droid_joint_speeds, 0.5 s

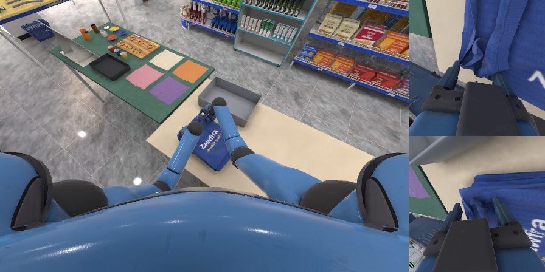R joints -15 28 65 15 -73 52, 646 -3 85, 27 33 -90, -56 -71 -43, 75. L joints -26 6 98 -25 -97 -16, 488 120 85, 26 34 -91, -55 -72 -42, 75. Torso joints 743. Base. Head 0 62. Camera 95 0 850, 47 0 -88, 0 -100 0

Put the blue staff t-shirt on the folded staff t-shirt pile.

[-0.01, 0.01, -0.02, 0.00, 0.01, 0.01, 0.21, 0.02, 0.01, 0.00, 0.00, 0.00, -0.02, 0.20, 0.000, 0.000, 0.000, 0.000, 0.00, 0.00]
